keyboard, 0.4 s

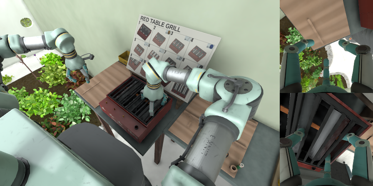R 28 589 410, -1 100 1, 73 1 -68, 97, tips 0 -67 146, 40 29 147, -42 30 146. L -365 536 582, 0 100 0, 78 0 -62, 74, tips 0 45 147, 39 -22 146, -39 -23 146. Base. Camera 676, -5 77 64, 100 7 0

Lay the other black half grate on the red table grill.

R> a1 f1 x15 index 0 1 0 middle 0 1 0
